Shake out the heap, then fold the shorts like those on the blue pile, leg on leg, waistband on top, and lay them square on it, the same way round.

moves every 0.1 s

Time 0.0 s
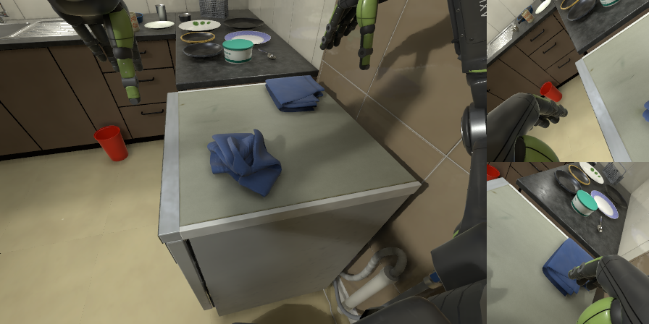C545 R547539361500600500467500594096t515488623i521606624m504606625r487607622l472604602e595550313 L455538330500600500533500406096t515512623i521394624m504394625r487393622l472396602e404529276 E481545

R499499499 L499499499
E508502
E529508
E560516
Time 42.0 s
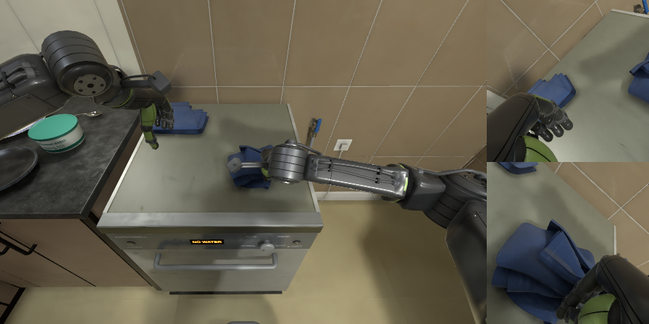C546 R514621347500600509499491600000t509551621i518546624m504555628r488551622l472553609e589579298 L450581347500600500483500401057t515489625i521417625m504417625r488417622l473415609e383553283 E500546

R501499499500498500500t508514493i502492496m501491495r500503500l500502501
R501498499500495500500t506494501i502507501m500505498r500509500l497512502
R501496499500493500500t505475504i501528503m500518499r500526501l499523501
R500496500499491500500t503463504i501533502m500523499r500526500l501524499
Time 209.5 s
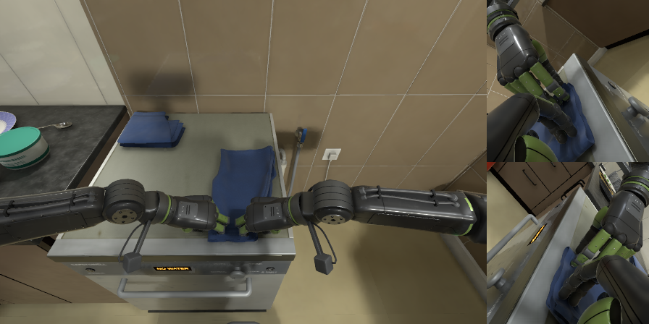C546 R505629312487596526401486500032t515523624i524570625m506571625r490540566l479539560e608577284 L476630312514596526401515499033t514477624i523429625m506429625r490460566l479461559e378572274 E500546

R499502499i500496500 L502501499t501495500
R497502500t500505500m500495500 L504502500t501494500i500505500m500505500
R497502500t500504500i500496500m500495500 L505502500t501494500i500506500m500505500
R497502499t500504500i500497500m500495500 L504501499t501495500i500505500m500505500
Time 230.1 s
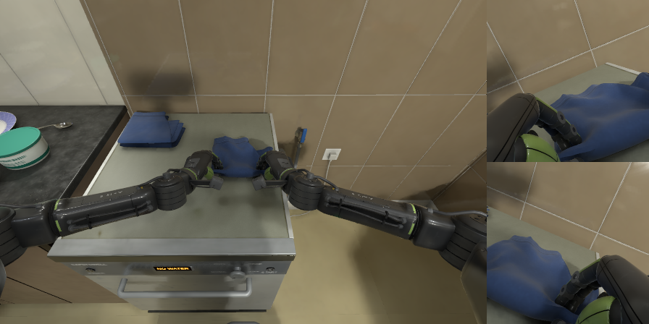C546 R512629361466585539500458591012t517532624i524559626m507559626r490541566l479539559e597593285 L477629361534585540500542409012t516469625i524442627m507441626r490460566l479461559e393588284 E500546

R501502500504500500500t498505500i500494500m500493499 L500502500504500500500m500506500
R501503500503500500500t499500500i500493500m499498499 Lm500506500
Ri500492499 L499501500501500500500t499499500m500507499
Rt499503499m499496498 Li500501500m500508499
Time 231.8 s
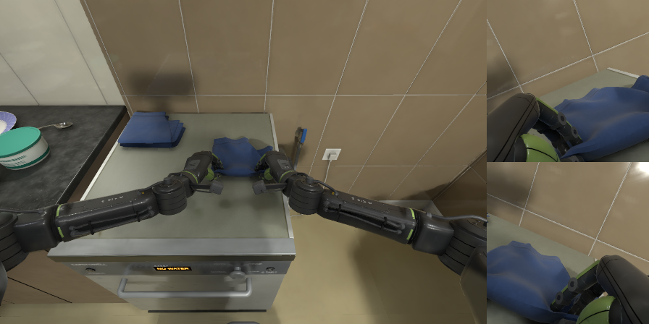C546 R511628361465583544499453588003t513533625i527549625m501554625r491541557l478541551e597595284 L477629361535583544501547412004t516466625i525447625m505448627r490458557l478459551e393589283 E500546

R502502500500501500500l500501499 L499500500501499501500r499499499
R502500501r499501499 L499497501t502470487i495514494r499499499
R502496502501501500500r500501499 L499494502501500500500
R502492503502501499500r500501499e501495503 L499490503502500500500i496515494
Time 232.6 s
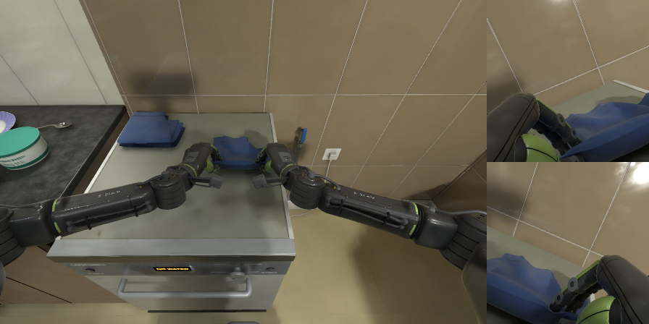C546 R512621364466580549499447585003t514533625i527549625m507553625r490543556l478542551e598593285 L477621364534580550501553415004t516466625i523446626m505449627r490457556l478458551e393587284 E500546

R500484505504500500500t503521493i494493497m499491496 L499484505504500500500e500496502
R500484505504500500500t502518495i496493498m499493497 L500484505504500500500e500496502
R500485504503500500500t503520494i497491497m500491496 L500486504504500500500t502469487i497515493
R501488502503500500500t502517495i498491497m500492497 L500488502503500500500
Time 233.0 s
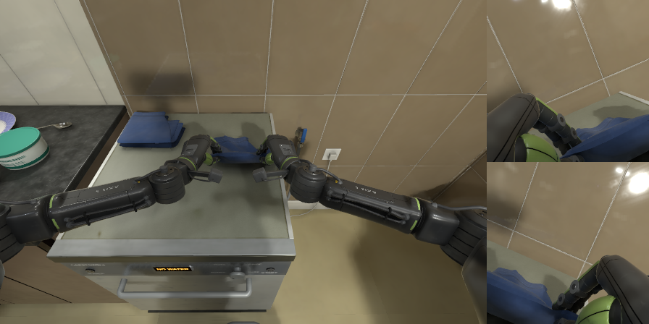C546 R512616366466578553500444583004t514533625i524551626m506554626r490543556l478542551e598591286 L477616366534577554501557418003t517466625i523447626m507449626r490457556l478458551e393586285 E500546

R501491501t502518494m500492496 L500491501502500500500
R500493501502500500500 L500493501
Rt502519494i497492497m500491496 L500495501501500500500
hold
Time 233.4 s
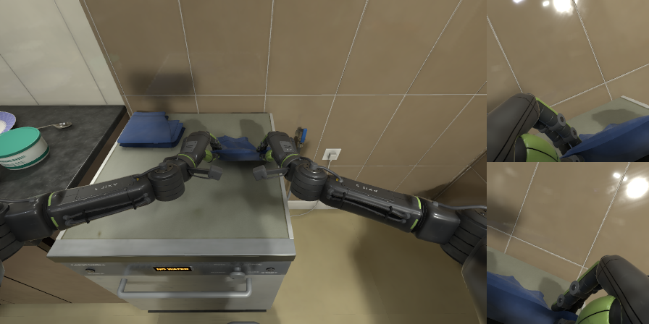C546 R512613367466576555500441581003t514533625i525550626m507553626r490543556l478542551e598591286 L477613367534576555500559419003t517466625i524447626m507449627r490457556l478458551e393585285 E500546

hold
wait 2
R500496500 L500497500
R500494502 L500494502501500500500
R500491505501500500500 L500490505502500500500
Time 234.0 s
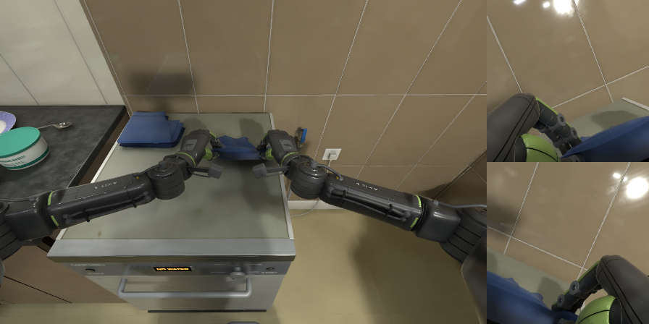C546 R512612368466576555500441581003t514533625i525550626m507553626r490543556l478542551e597590287 L477612368534576556500560420003t517466625i524447626m507449627r490457556l478458551e393585285 E500546

R500489507502500500500 L500488506502500500500
R501485509503500500500 L500486508502500500500
R501483510503500500500 L500484510503500500500
R500481512503500500500 L500480512504500500500
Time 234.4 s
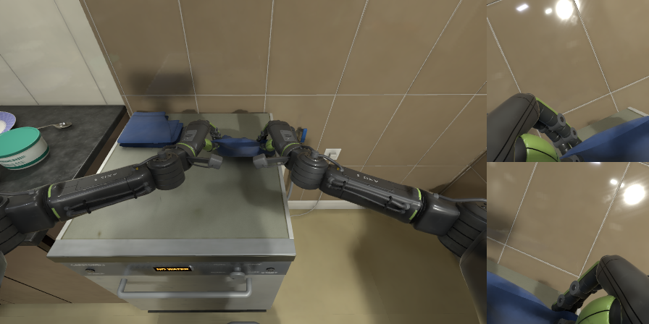C546 R512606372466574558500438579003t514533625i525550626m507553626r490543556l478542551e597588288 L477606372534573559500562422003t517466625i524447626m507449627r490457556l478458551e393583287 E500546

R500478514504500500500e496489509 L500478514504500500500e503490508
R500477515504500500500 L500477515504500500500e504488509
R501477515504500500500 L500477515504500500500
R501477515504500500500 L500477514504500500500
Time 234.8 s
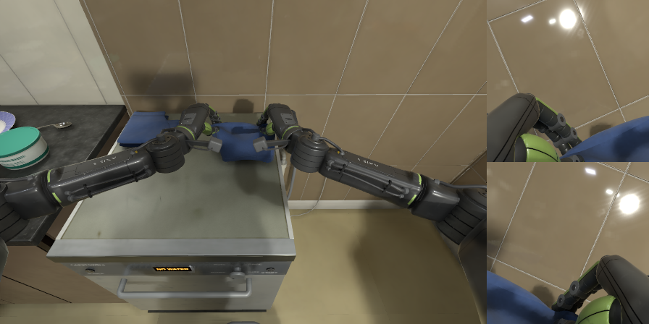C546 R512596379466571562500434575003t514533625i525550626m507553626r490543556l478542551e595584292 L477596379534570563500567425003t517466625i524447626m507449627r490457556l478458551e395579290 E500546

R500478515504500500500 L499477514504500500500
R500477515504500500500 L499476515504499500500
R500477515504500500500 L500477515503499500500
R501477515504500500500 L500477514503500499500
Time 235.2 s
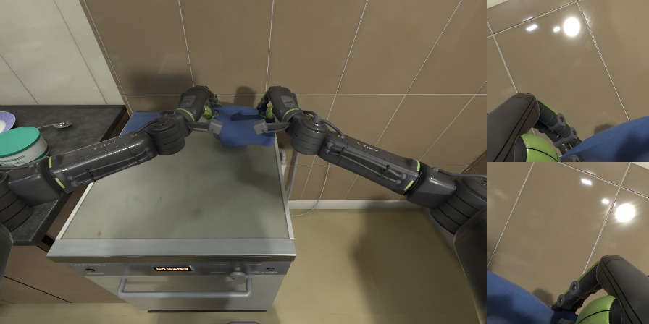C546 R512588386466568565499431572003t514533625i525550626m507553626r490543556l478542551e593581295 L477588385533568566501570428003t517466625i524447626m507449627r490457556l478458551e397575293 E500546

R501478514503500500500e494488508 L499477514504500500500e505489507
R500479513503500500500e494488508 L499479513504500500500
R500482511503500500500t502521493m499491495e494492506 L500482511503500500500
R500485509502500500500t502519494m499491496e495493505 L500485509502500500500
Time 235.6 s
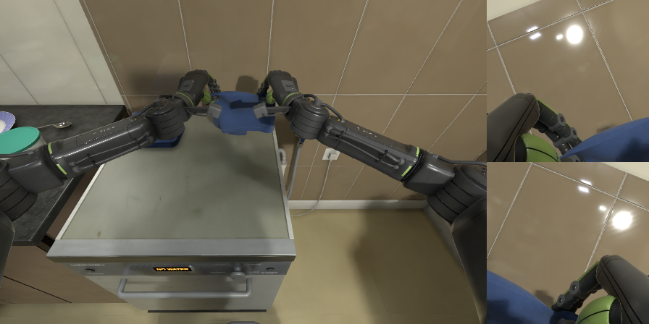C546 R511579392466565568499427569003t514533625i525550626m507553626r490543556l478542551e591576297 L477579392534564569501573432003t518466625i524447626m507449627r490457556l478458551e399571295 E500546

R501487507502500500500e496494504 L500486507502500500500
R501491505 L500491504
R501492503t502520494 L500492503501500500500
R500495501501500500500 L500495501501500500500
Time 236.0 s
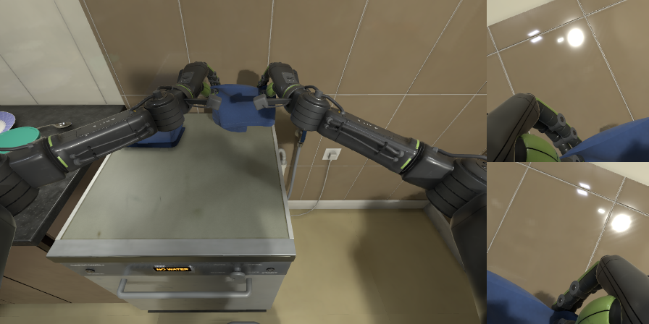C546 R512576395466564569499426568003t515533626i525550626m507553626r490543556l478542551e590574299 L477575394534563570500574433003t518466625i524447626m507449627r490457556l478458551e400569296 E500546

hold
hold
hold
hold
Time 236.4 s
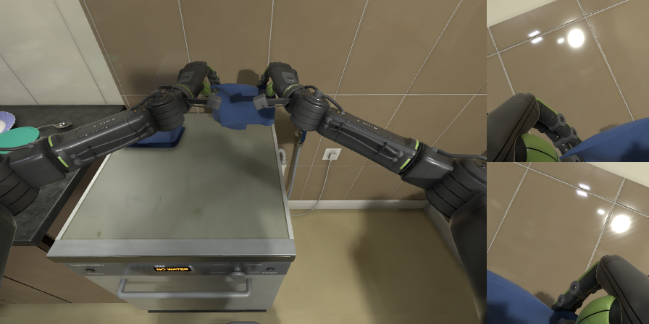C546 R511576395466564569499426567003t515533626i525550626m508553626r490543556l478542551e589574299 L477575394534563570500574433003t518466625i524447626m507449627r490457556l478458551e400569296 E500546

hold
hold
hold
hold
